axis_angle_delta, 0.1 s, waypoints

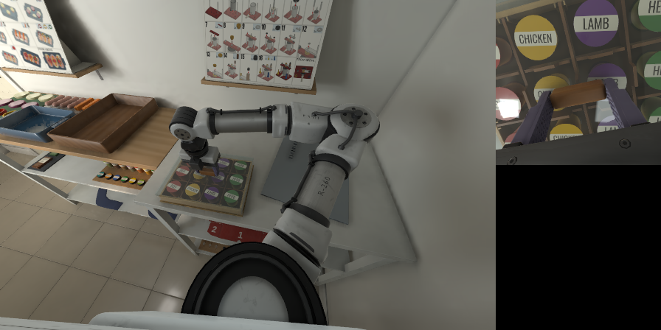R 610 172 73, 14 -2 -99, -13 -99 0, 60. Base. Camera 248 5 534, 65 4 -76, 6 -100 0

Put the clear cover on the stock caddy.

position: 0.0 0.0 0.1; rotation: -0.85 -0.53 -0.07 0.4; gripper: 7.1
base: 0.1 0.0 0.0
